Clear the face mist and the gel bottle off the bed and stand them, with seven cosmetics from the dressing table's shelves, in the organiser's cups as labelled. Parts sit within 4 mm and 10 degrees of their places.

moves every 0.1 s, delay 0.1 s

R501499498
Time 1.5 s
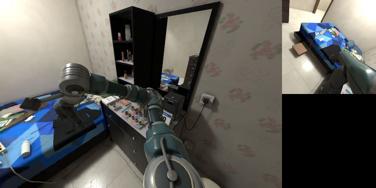C529 R427574323501600500410501543096t515488623i521606624m504606625r487607622l472604602e511565350 E434529

R500497499
R500491499e502492500
R500483498e502484500
R501477498e502478500
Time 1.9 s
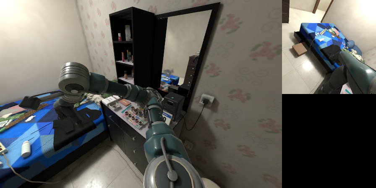C530 R427574323501600499410501543096t515488623i521606624m504606625r487607622l472604602e511566350 E434529

R501476498e501480500
R501476499e501480500
R500476499e501478500
R500479499e503479500
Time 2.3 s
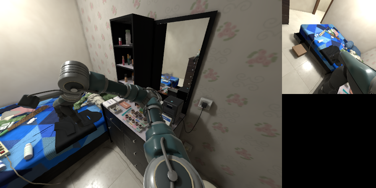C529 R427572323501600499410501543096t515488623i521606624m504606625r487607622l472604602e510566350 E434529

R501479498e503479500
R501478498e503478500
R501481498e504479500
R500488498e506484500
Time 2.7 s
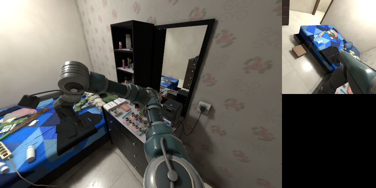C529 R427573323501600500410501543096t515488623i521606624m504606625r487607622l472604602e510566350 E434529

Re504492500
hold
R501499499
hold
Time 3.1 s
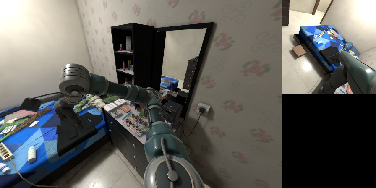C529 R427574323501600500410501543096t515488623i521606624m504606625r487607622l472604602e511565350 E434529

hold
hold
R500500496499500500500
R498502493497501501500
R497503489493501501500
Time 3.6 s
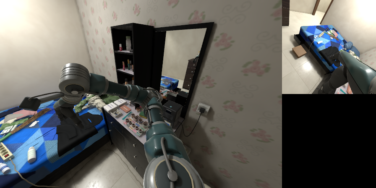C529 R427574322501600498410501543096t515488623i521606624m504606625r487607622l472604602e511565350 E434529

R496504485490501501500
R494505482487502502500e498508499
R493506478483504502500e497513499
R493507474480505502500
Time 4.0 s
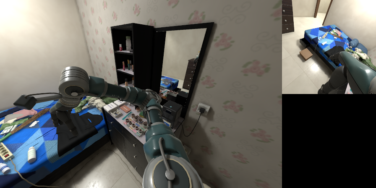C529 R424577316498598482411507545096t515488623i521606624m504606625r487607622l472604602e510567350 E434529

R493506469477505501500
R493504466473506500500
R493502465469508498500e499517498
R494500465466510496500e499520497
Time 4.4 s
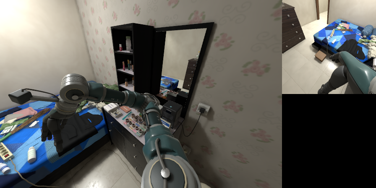C529 R420579301493585447415523548096t515488623i521606624m504606625r487607622l472604602e509572350 E434529

R494497464463511494500e499521496
R495492465460512492500e502521496
R495488468457512489500e503524495
R496485473455513485500e502526493
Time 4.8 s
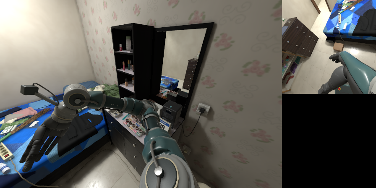C529 R417575285487543411427557538096t515488623i521606624m504606625r487607622l472604602e508581348 E434529

R495483479453514481500e504527492
R494481487450514478500e507528491
R494480495448513475500e509529489
R493481504446511472500e512529488
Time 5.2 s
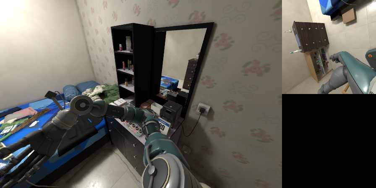C529 R414565278469479407453588496096t515488623i521606624m504606625r487607622l472604602e509593345 E434529

R492483513445510470500e514528487
R492487521444508468500e516527486
R494491528442505467500e518526485
R495495533441503467500e520524484
